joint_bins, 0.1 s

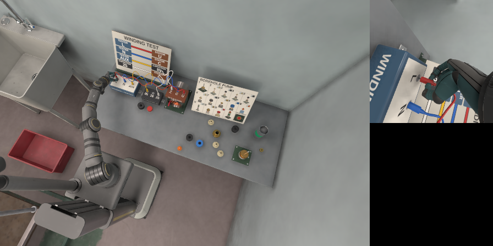R joints -40 84 -27 33 -33 22 11, 706 272 87, 54 -54 -64, 69 72 -1, 3, tips 15 26 91, 16 46 93, 6 38 53. Torso joints 596. Base. Camera 127 -429 1416, 30 9 -95, 34 -94 2

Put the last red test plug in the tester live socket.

128 130 127 127 128 127 130 0 129 130 127 128 127 126 128 128 128 128 128 128 128
